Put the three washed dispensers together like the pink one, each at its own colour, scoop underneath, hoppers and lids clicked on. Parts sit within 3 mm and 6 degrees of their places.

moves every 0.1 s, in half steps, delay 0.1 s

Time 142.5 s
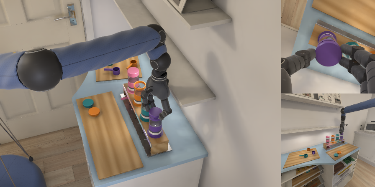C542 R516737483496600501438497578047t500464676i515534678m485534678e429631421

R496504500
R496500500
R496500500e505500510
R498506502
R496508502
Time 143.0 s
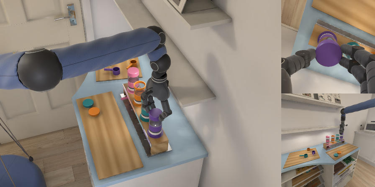C542 R516738483496600501438497578047t500464676i515534678m485534678e429631421

R496512500
R498514500
R496514500
R496514500
hold
R496506500
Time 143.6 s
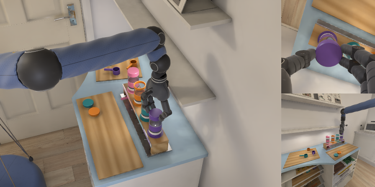C542 R516738483497600501438497578047t500465676i515534678m485534678e429631421

R496500500
R496498500
hold
hold
Rt500514497i500488498m500488498
Rt500501500i500499500m500499500
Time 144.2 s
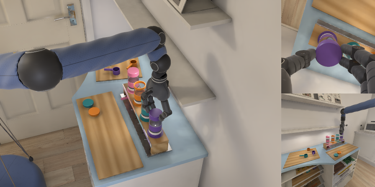C542 R516738483497600501438497578048t500464676i515535678m485534678e429631421

R496496500t500499500i500501500m500501500
R496492500t500498500i500503500m500503500
R492474499t500497500i500503500m500503500
R482454496500498500500t500492500i500508500m500508500
R447456486500494500500t500489500i500510500m500512500
R414474479500490500500t500492501m500509500e462496435
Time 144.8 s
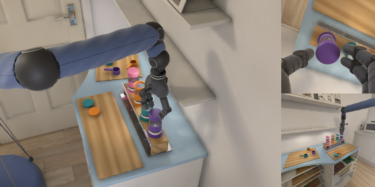C542 R515734482497600501438497578057t500459676i515539678m485539678e427629420

R397498489500490500500e462506433
R397516515500488502500m500501500e474516448
R403532540500486502500e490520473
R413540559500486502500e501516492
R417542569500486502500e510514505
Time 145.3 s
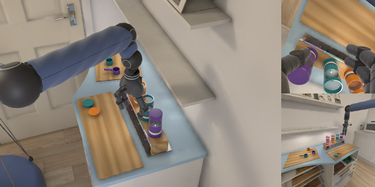C542 R488735485498600501429498570074t500451677i515547678m485547678e419630404

R420542571500486502500e515514513
R420544571502484502500e518514519
R422544573502484500500e520512524
R426542574502484500500e525510532
R428544576502484500500e530512542
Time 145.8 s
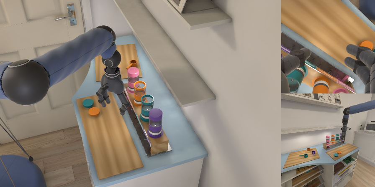C542 R468747504498600500420498560074t500451677i515547678m485547678e422632409

R428544578502484502500e532512546
R428544576502484500500e533514553
R430544576502486500500e533512557
R430546578502486500500e533512563
R432544578502486500500e534514569
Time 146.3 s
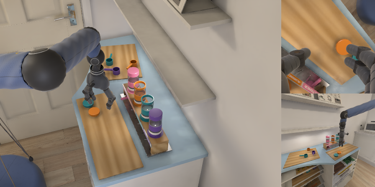C542 R449760524498600500412498548074t500451677i515547678m485547678e431633423

R432544578502486500500e534518573
R434542578502488500500e535520577
R438540571502490502500e530522576
R451532556502494502500
R465520539502496500500
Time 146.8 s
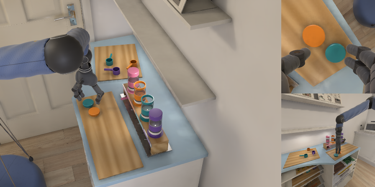C542 R433772544498600500407498538074t500451677i515547678m485547678e440636446

R482508520
hold
R496498500
hold
R498500502t500504500i500496500m500496500
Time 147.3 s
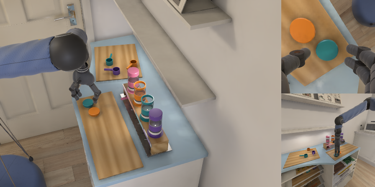C542 R429774548498600501407498536074t500451677i515547678m485547678e442638452

R500518506t500505500i500495500m500495500
R502534506t500505500i500495500m500495500
R502536506t500505500i500495500m500495500
R500526504t500505500i500495500m500495500e505516512
R496512502t500505500i500495500m500495500e502508504
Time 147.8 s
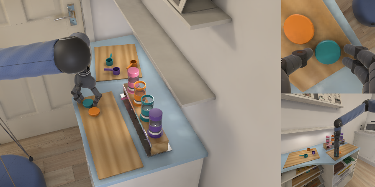C542 R430781549498600501407498537061t500457677i515541678m485542678e444642454

Rt500506500i500495500m500495500
Rt500506500i500495500m500495500
Rt500506500i500495500m500495500
Rt500506498i500496499m500497499
Rt500516495i500489497m500489497
R498500500t500526491i500481495m500481495
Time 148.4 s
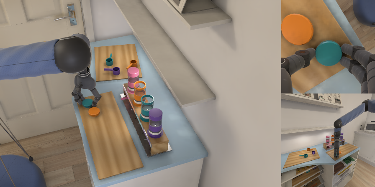C542 R430782549498600501407498536051t500463677i515536678m485536678e444642455

R498498500t500529490i500477494m500478494
Rm500477494
R498494502i500477494
R498482502
R500466500
R513444491500504500500
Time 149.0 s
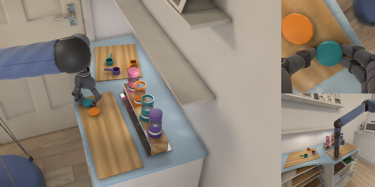C542 R430781549498600501407498536048t500465676i515536678m485535678e444642454

R529428482500508500500e479462462
R548424472500512500500
R559428467498514500500
R567434462498514500500
R571436460498514500500
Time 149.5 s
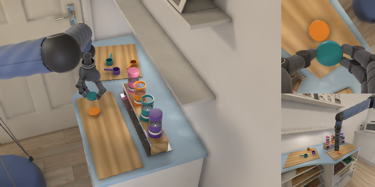C542 R440764543498600501410498544048t500465676i515536678m485535678e438633443

R573440458498516500500e478480456
R573442458498518498500e479480464
R575442460500518498500e481484467
R577444457500518498500e484488471
R579446457498518498500
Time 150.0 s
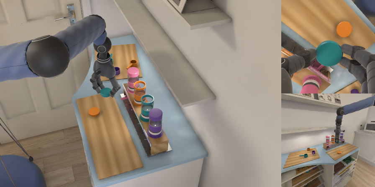C542 R460748531498600501418498557048t500465676i515536678m485535678e432628431

R577450457498518500500
R581452461498518500500
R583456461498516498500e496490502
R585460465498516498500e499488510
R588464471498514498500e506494522
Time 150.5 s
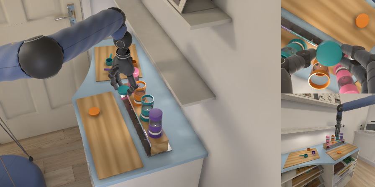C542 R483736520498600502428497570048t500465676i515536678m485535678e429625427

R589478479498512498500e515502533
R587492487498512496500e519506541
R568504496500508496500e519510539
R543510504500504498500
R518506504
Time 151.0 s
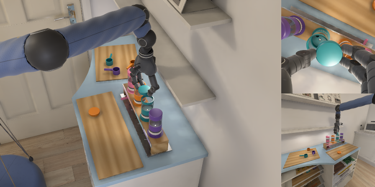C542 R506732514498600502437497577048t500465676i515536678m485535678e432624435

hold
hold
hold
R498498502
hold
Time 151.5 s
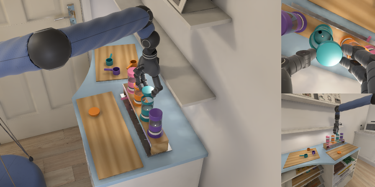C542 R508733515498600502437498578048t500465676i515536678m485535678e433625437

R498498502
hold
hold
R495496492500502500500
R495498482500502502500
R494498474500500504500
